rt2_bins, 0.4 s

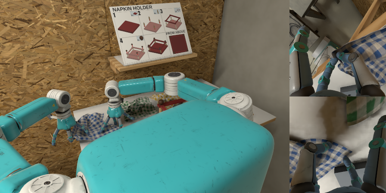R 512 -42 18, -1 0 -100, -100 2 1, 38, tips 0 -26 123, 93 0 112, 0 26 123, -90 0 114. L 529 185 40, -1 0 -100, 99 -11 -1, 0, tips 0 6 123, 76 0 122, 0 -7 123, -75 0 122. Base. Camera -210 213 603, 75 -45 -49, -53 -85 -4

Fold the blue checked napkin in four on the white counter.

0 128 128 125 128 128 128 177 128 128 128 128 128 128 128 128 128 128 128 128 128 128 128 128 128 128 255 128 128 128 128 128 128 128 128 128 128 128 128 128 128 128
